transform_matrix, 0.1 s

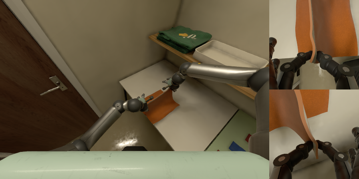R 633 -314 908, 39 -15 -91, 82 50 27, 0, tips 0 -10 144, 23 78 145, 0 7 148, -23 78 145. L 467 -86 906, 44 -38 -81, -86 -43 -27, 0, tips 0 10 145, 23 -78 145, 0 -6 147, -23 -78 145. Base. Head 0 53. Camera 130 -2 1544, 60 0 -80, 0 -100 0
right matrix: -0.412 0.824 0.389 0.633 0.854 0.498 -0.151 -0.314 -0.318 0.270 -0.909 0.908; gripper: 0.000; thumb: 0.000 -0.010 0.144; index: 0.023 0.078 0.145; middle: 0.000 0.007 0.148; ring: -0.023 0.078 0.145
left matrix: 0.251 -0.860 0.444 0.467 -0.819 -0.433 -0.377 -0.086 0.516 -0.269 -0.813 0.906; gripper: 0.000; thumb: 0.000 0.010 0.145; index: 0.023 -0.078 0.145; middle: 0.000 -0.006 0.147; ring: -0.023 -0.078 0.145
base: 0.000 0.000 0.000
head: 0.000 0.918

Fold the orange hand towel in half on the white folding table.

right matrix: -0.412 0.824 0.389 0.635 0.854 0.498 -0.152 -0.313 -0.319 0.269 -0.909 0.907; thumb: 0.000 0.023 0.123; middle: 0.000 -0.042 0.106
left matrix: 0.251 -0.861 0.443 0.468 -0.819 -0.433 -0.377 -0.085 0.517 -0.268 -0.813 0.905; thumb: 0.000 -0.024 0.122; middle: 0.000 0.041 0.107
head: -0.003 0.918
